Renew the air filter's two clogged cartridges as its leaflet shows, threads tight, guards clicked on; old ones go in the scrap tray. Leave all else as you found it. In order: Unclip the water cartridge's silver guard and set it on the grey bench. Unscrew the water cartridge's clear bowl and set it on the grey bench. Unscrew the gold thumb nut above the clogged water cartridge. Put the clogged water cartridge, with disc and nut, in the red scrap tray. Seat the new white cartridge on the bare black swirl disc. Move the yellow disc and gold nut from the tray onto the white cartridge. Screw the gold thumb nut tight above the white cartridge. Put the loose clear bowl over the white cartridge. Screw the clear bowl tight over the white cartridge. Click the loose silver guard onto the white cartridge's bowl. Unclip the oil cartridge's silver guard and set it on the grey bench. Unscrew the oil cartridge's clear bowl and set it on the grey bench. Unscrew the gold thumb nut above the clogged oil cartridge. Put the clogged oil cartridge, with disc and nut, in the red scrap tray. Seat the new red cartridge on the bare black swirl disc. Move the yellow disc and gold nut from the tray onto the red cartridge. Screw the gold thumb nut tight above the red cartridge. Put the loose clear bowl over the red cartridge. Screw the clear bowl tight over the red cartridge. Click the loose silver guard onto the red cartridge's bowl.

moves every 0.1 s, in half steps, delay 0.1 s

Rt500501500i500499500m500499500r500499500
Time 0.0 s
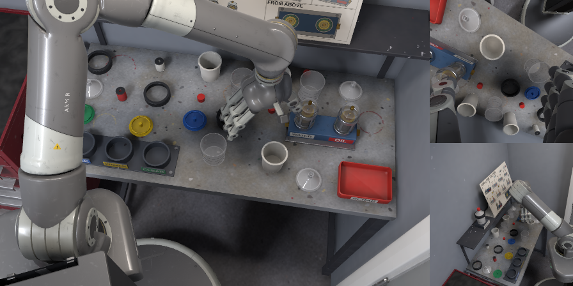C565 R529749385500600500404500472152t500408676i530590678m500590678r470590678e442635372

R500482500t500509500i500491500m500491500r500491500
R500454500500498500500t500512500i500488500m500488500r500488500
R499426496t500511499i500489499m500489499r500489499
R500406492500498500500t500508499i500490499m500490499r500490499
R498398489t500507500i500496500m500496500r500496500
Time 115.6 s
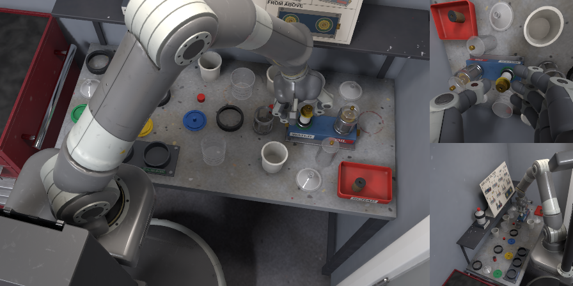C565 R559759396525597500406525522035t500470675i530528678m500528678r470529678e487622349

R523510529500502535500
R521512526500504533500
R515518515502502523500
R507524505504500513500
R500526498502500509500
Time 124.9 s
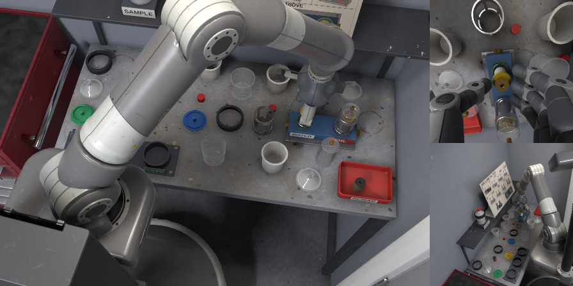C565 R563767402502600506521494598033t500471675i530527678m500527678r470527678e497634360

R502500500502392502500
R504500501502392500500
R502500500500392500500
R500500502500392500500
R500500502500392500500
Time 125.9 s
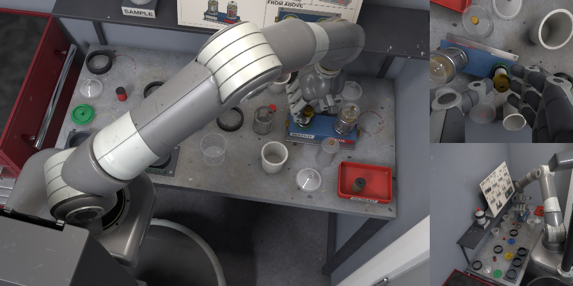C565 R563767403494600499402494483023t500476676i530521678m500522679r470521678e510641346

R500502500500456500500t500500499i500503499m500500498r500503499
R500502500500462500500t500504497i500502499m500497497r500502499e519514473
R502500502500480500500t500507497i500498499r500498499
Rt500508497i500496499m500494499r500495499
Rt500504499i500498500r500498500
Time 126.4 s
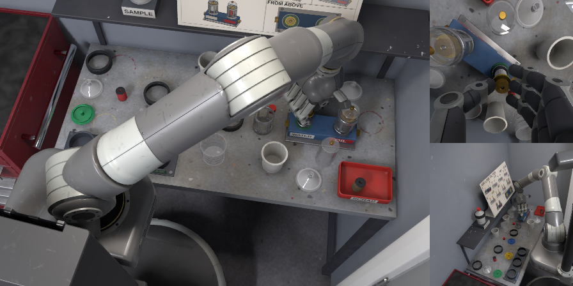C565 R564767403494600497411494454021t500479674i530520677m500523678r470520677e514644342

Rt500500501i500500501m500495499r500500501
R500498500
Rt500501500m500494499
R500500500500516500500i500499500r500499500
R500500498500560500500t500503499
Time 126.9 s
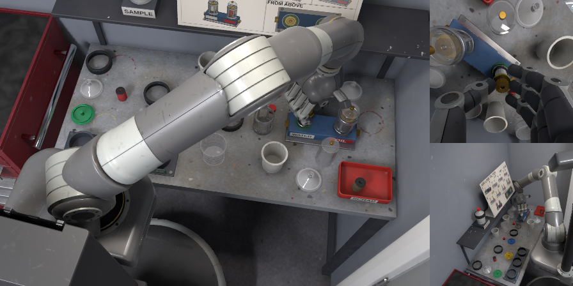C565 R563767403494600497411494456022t500478675i530519678m500523678r470519678e514644342

R500500498500596500500i500498499e491490502
R500500498500608500500t500504499m500493498r500498499
R500500498500608500500t500505498i500498499m500492498
R500500498500608500500t500506498r500498499
R501500496500608500500t500506498i500498500m500491498r500498500
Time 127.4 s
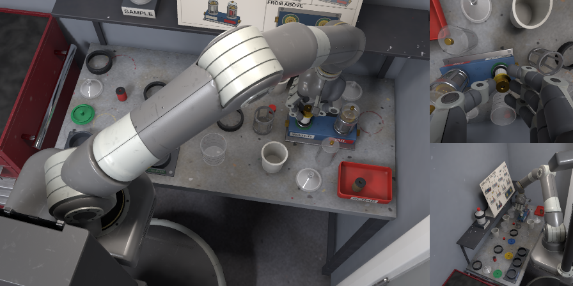C565 R563767402494600502410494544020t500479675i530517677m500523679r470517677e511641344

R500500498500606500500t500507498i500498500m500490497
R500500498500604498500t500506498r500498500
R498500498500602498500t500507498i500498499m500488496r500498499
R500498498500604500500
R500500498500604500500
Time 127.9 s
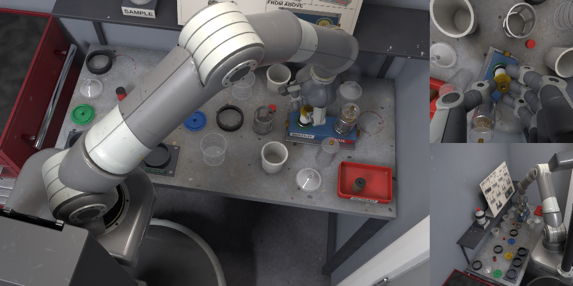C565 R562767402499600507489493599020t500480675i530515676m500524679r470515676e504635350

R500500500498602500500i500499500
R500500500498602500500
R500500498500604500500
R500500498500606500500
R502500498498608500500
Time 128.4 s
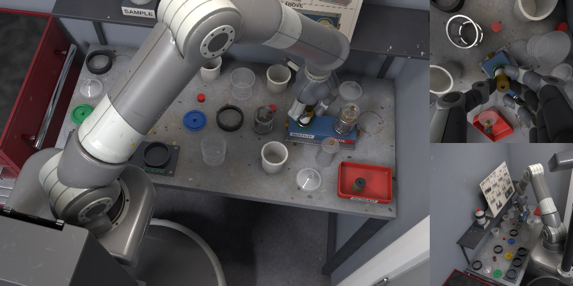C565 R562767402504600505578494563020t500480675i530514676m500523679r470514676e496633360

R502500498498608500500
R502500498498608500500
R502500498498610500500
R502500498498610500500
R502500498498608500500
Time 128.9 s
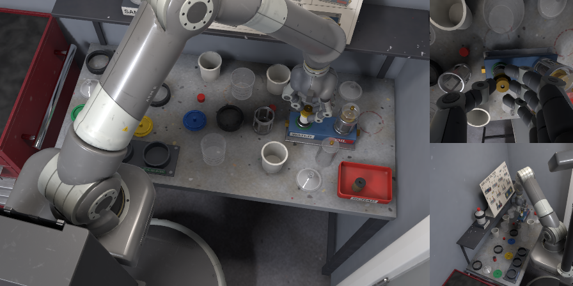C565 R562767403506600498593494464020t500480675i530514676m500523679r470514676e488636374

R502500498500608500500
R503502496500608500500
R503500496498608500500
R503500496498610500500e489530535
R503502496498610500500
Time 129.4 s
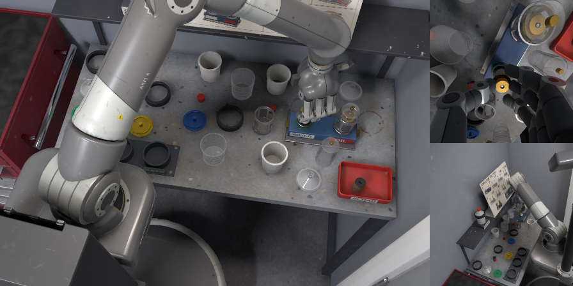C565 R563767404501600494516494401020t500479675i530514676m500522678r470514676e482643386

R501500496500608500500
R501500496500608500500
R501500496500608502500
R501500496500608502500
R501502496500608500500
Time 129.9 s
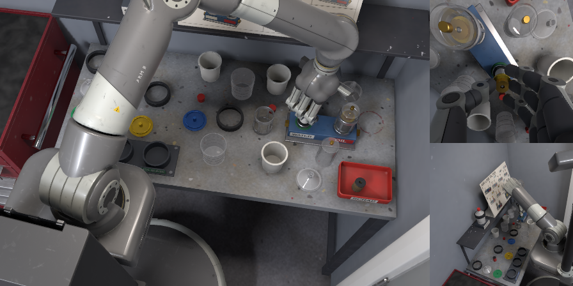C565 R563767403495600496423494437020t500479675i530514676m500522678r470514676e480652394

R501500496498608500500
R501500496498608500500
R501502496500602500500t500506498m500490497r500499500e479548535
R498500498500566500500t500502499m500496499r500499500e480546531
R498500502500524500500t500499500i500501500m500500499r500501500e486528518
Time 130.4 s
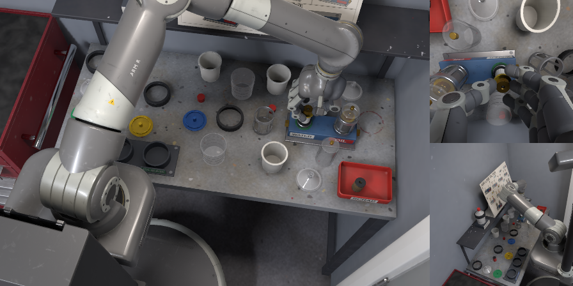C565 R563768402494600502405494530020t500480675i530514676m500523679r470514676e476662403

Rt500497500i500502500m500502500r500503500
Rt500496500i500504500m500503500r500505500
Rt500496500i500505500m500504500r500505500
Rt500494500i500509501m500504500r500508501
Ri500509502m500501500r500508502
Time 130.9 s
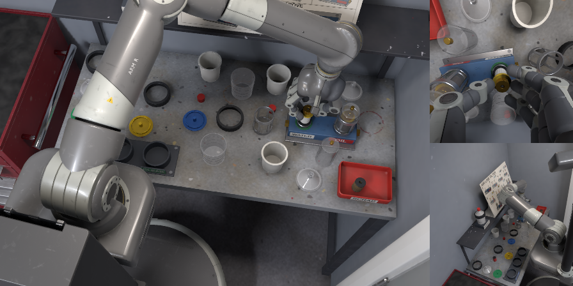C565 R563768402494600502406494534028t500476675i530518676m500527679r470518676e474666405

Rr500507502
R500498500500494500500i500504501
R500500500500458500500
R500500500500416500500
R500498502500396500500i500501500r500501500
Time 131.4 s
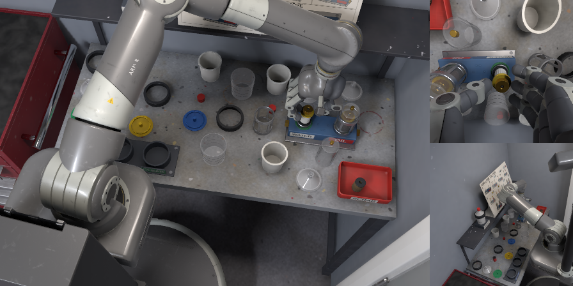C565 R563768402494600501401494512033t500472675i530526678m500528679r470526678e475665404

R500498502500392500500
R500500502500390500500
R500500502500392500500
R498498502500392500500
R498498500500392500500
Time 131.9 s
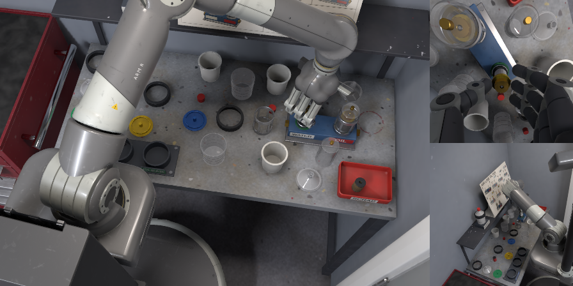C565 R563768403496600495440494420033t500471675i530527678m500528679r470527678e478655397

R498500500500392500500
R498500500500392500500
R498500502500394500500
R498498500500394500500
R498498500500392500500
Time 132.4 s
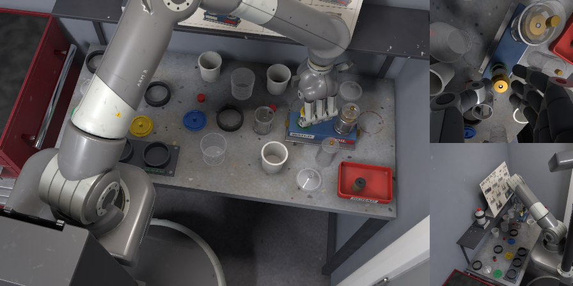C565 R563768403502600494539494408033t500471675i530527678m500528679r470527678e481645389

R496500497500392500500
R498500498500392500500
R498498498500392500500
R500498498502392502500
R500500498500394502500
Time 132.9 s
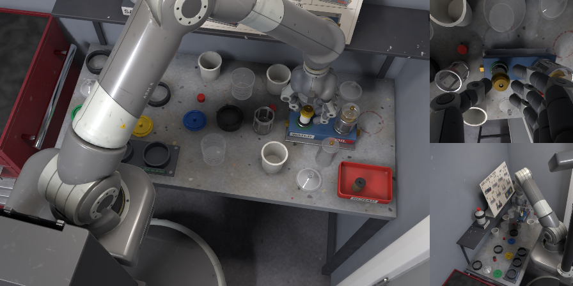C565 R562768403507600499599493488033t500471675i530527678m500528679r470527678e486637377

R500500498500394500500
R500500498502392500500
R501498496502392500500
R503500496500392500500
R502500500500392500500
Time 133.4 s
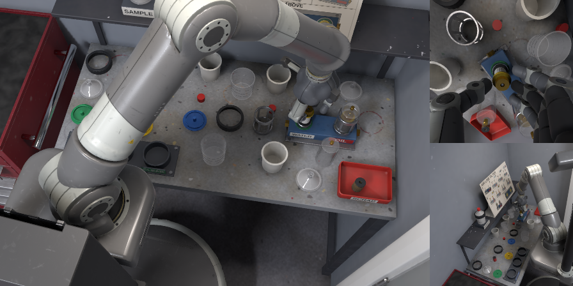C565 R563767402504600505560493579033t500471675i530527678m500528679r470527678e494633363

R502500500500392502500
R502500498500392502500
R502502498500392500500
R502500502500392500500
R500500502500392500500
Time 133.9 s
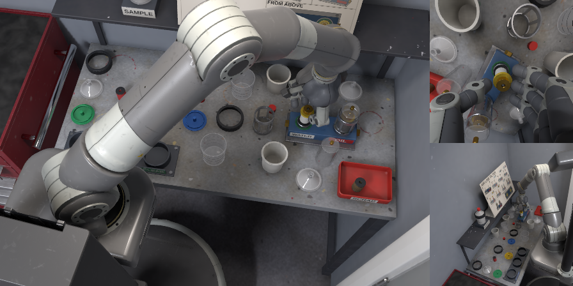C565 R563768402498600506462494592033t500471675i530527678m500528679r470527678e503636352

R500500502500392500500
R502500500500394500500
R500500502500392500500
R500500502500394500500t500502500i500497500m500495499r500496500
R500500502500408500500t500511500i500488500m500488499r500488500
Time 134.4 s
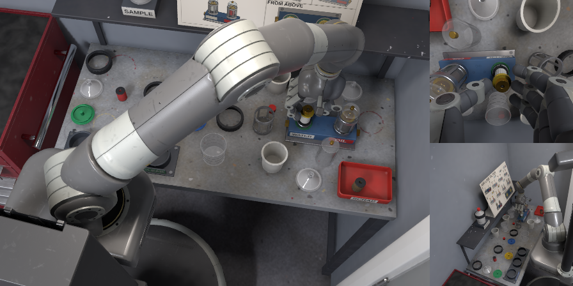C565 R563767402494600501401494513032t500471675i530527678m500527679r470527678e510640346

R500500500500424500500
R500500502500432500500t500501500i500499500m500499500r500499500e515512486
R502500500500454500500t500502498i500503499m500498498r500502499e518516481
R502502500500482500500t500506496i500502498m500496497r500501498
R502500500t500507497i500499499m500495498
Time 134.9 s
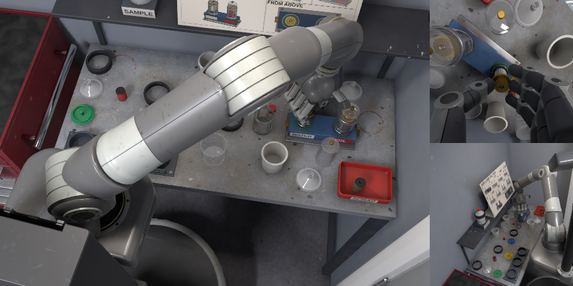C565 R563768403495600497411494454022t500477675i530520678m500523678r470520678e514643342

R502498502t500508498i500496499m500492498r500496499
hold
Rt500506499
R500500500500502500500t500506498i500498500m500490497
R500500500500534500500m500489497r500499500
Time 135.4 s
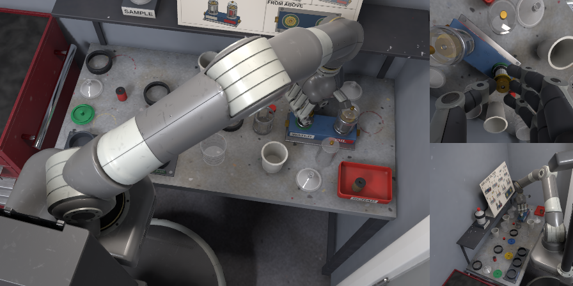C565 R564768403495600497411494454020t500480675i530517676m500524678r470516676e514644342

R500500498500578500500r500499500
R501500496500602500500t500506498i500499500
R499498496500608500500r500499500
R498498498500608500500m500488497
R500500498500608500500
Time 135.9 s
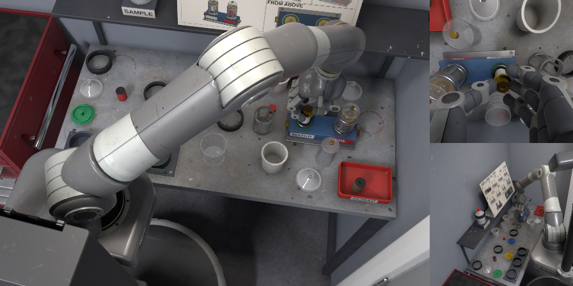C565 R563768402494600502406494533020t500480675i530515676m500523678r470515676e511641344

R498500498500606500500t500506498
R500498498500604500500
R500500498500604500500
R500500498500604500500i500499500r500499500
R500500498498604500500
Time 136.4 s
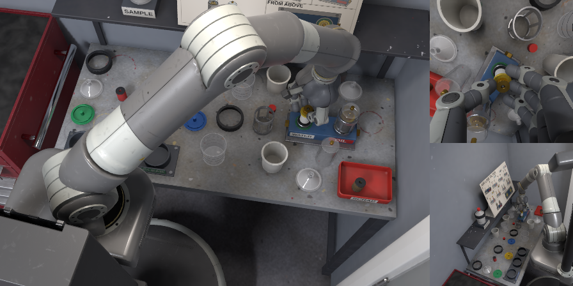C565 R563768402498600506478493597020t500480675i530515676m500523679r470514676e505636350

R500500498498604500500
R500500498500602498500
R500500498500602498500
R500500498498604500500
R500500500498606500500e474502542
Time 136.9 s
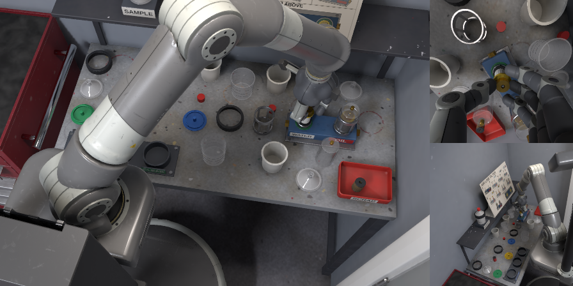C565 R562768402504600505570493572020t500480675i530514676m500523679r470513676e496633359

R500500500498608500500
R500500498500610500500
R500500498500608500500
R502500498498608500500
R502500498498608500500
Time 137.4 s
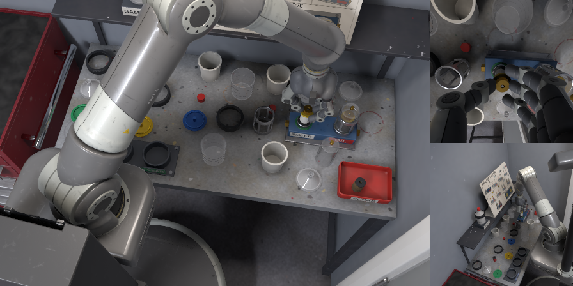C565 R562768403506600499597494476020t500479675i530514676m500522679r470513676e489635372

R502500498500608500500
R502500498500608500500
R502500498498608502500
R502502498498610502500
R502502498500608500500t500509497
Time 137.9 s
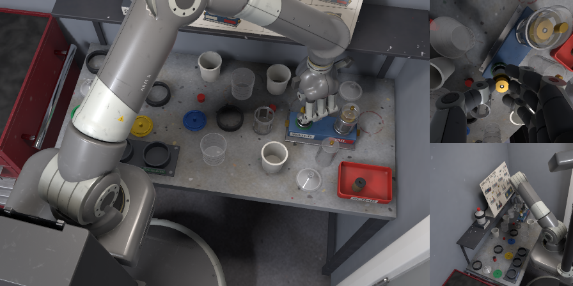C565 R563768403502600494528494404020t500479675i530514676m500522678r470513676e483642384

R502500498500608500500
R502500498500608500500
R503500496498608500500
R503500496498608500500
R503502496500608500500
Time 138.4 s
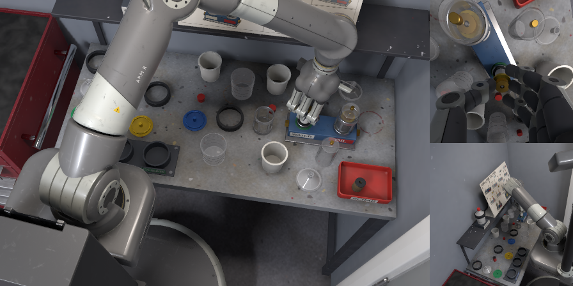C565 R563768403496600495431494428020t500479675i530514676m500522679r470513676e480651394

R501500496500608500500
R501500496500606500500
R501502496500606500500m500487496
R499500496500590500500t500505499m500491498e482546531
R498500498500550500500t500501500m500498500e483542527
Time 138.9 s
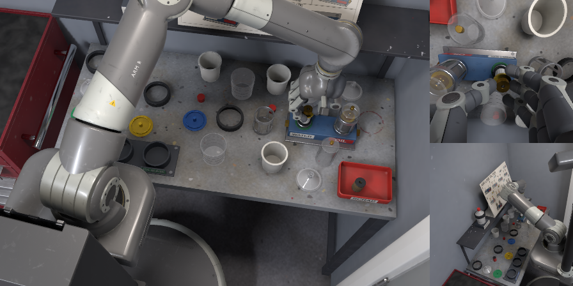C565 R563768402494600501402494521019t500480675i530514676m500523679r470513676e477661401

Rt500499500i500501500m500501500r500501500
R498500500t500497500i500503500m500502500r500503500
Rt500496499i500504500m500503499r500504500
Rt500494499i500508500m500505499r500508500
Rt500494500i500509501m500503499r500509501
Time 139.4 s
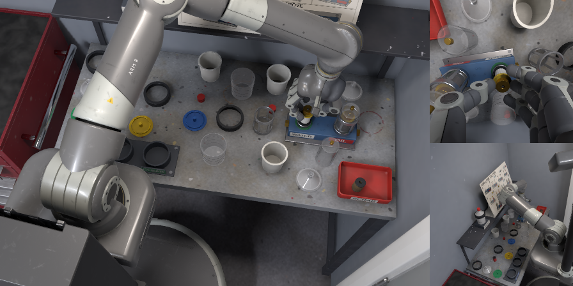C565 R563768402494600502406494534026t500477675i530517676m500526679r470516676e474666405

R500500500m500501500r500508502
Rt500497501i500505502m500499500r500506502
Ri500503501
R500500500500486500500r500502500
R500500500500446500500
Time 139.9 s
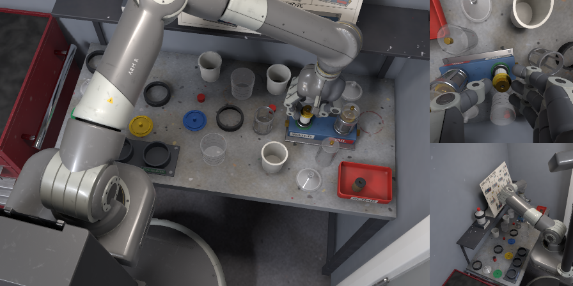C565 R563768402494600502406494532033t500471676i530526678m500528678r470526678e474666405

R500500502500408500500
R500498502500392500500
R500498502500392500500
R500500502500392500500
R500500500500392500500
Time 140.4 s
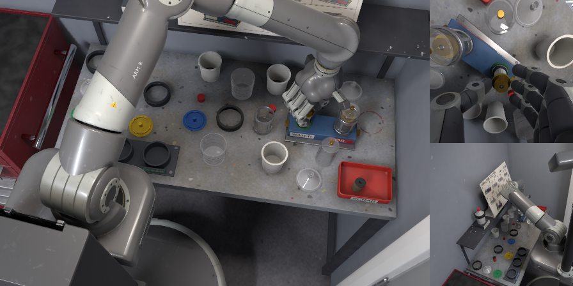C565 R563768403495600497416494446033t500471676i530527678m500528678r470527678e477658400

R498498500500392500500
R498498500500392500500
R498500502500392500500
R498500502500394500500
R498498500500394500500
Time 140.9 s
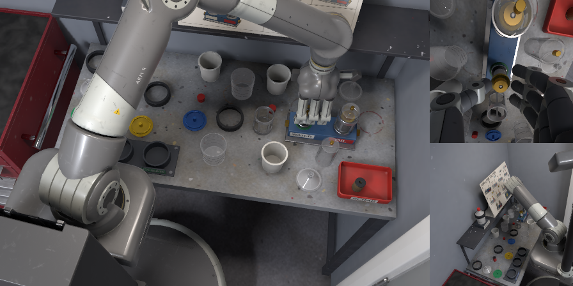C565 R563768403500600494505494400033t500471676i530527678m500528678r470527678e480648392

R498498498500392500500
R498498498500392500500
R498500500502392500500
R498500500502392500500
R499500496500392500500
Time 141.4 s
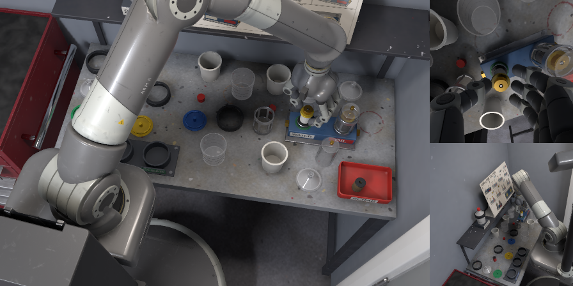C565 R562768403506600497589494454033t500471676i530527678m500528678r470527678e484639381

R500498498500394500500
R500500498500394500500
R500500498500392500500
R500498498500392502500
R500498498500392502500
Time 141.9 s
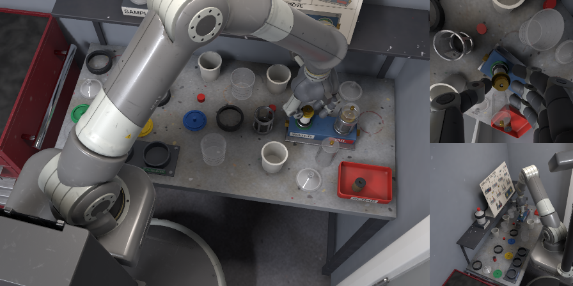C565 R562768402506600503584494554033t500471676i530527678m500528678r470527678e491634368

R502500498500392500500
R502500498502392500500
R500500498500394502500
R502500498500394500500
R502502502500392500500
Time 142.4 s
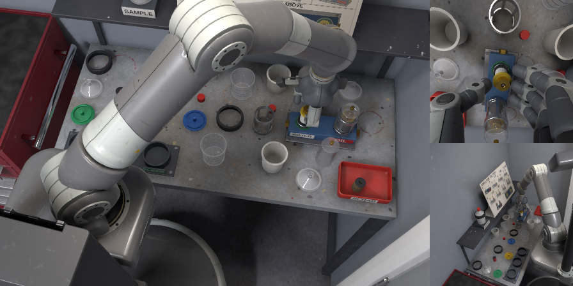C565 R563768402500600506496494600033t500471676i530527678m500528678r470527678e500635356

R502500502500392500500
R500500500500392502500
R502500500500392502500
R502500502500392500500
R502500502500392500500
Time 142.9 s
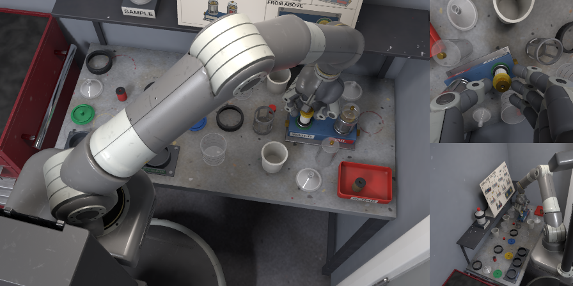C565 R563768402494600502412494547033t500471676i530527678m500528678r470527678e508639348

R500500502500398500500t500506500i500494500m500493500r500494500
R500500502500414500500t500512500i500488500m500487500r500488500
R500500502500430500500t500512500i500488500m500487500r500488500
R498500502500438500500t500502499i500500499m500499499r500500499e515512483
R500502500500460500500t500505497i500501499m500496497r500501499
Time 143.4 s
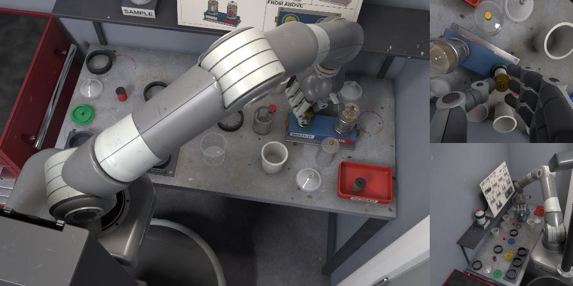C565 R563767403495600497407494465020t500478677i530516678m500522680r470516678e512642345

R502502500t500512493i500499497m500492495r500499497
Rt500515493i500495498m500490496r500495498
R500498500500500500500t500515494i500493498m500487496r500493498e505504493
R500498500e505504493
Rm500486496e500500498
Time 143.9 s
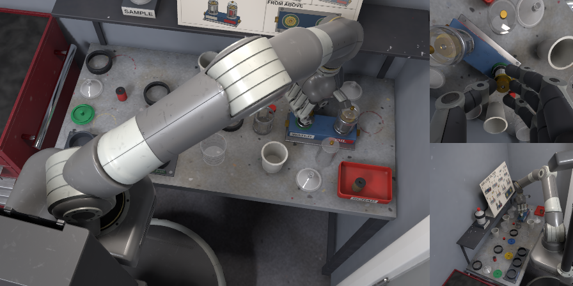C565 R564768403495600497412494454019t500481674i530513675m500523678r470513675e514644342

Rm500485495
Rm500484495
R498498498500506500500
R498498498500542500500
R499498496500584500500
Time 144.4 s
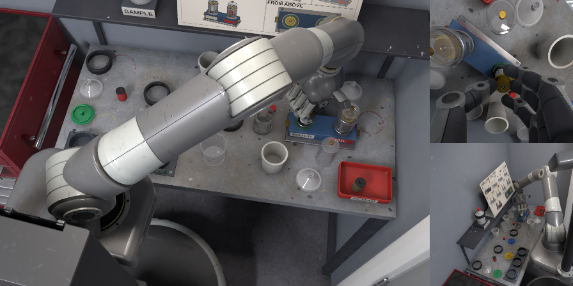C565 R564768403494600497409493460019t500481674i530511675m500523679r470511675e514644342

R499498496500606500500
R499498496500610498500
R498498498500608498500
R498498498500608500500
R498498498500606500500
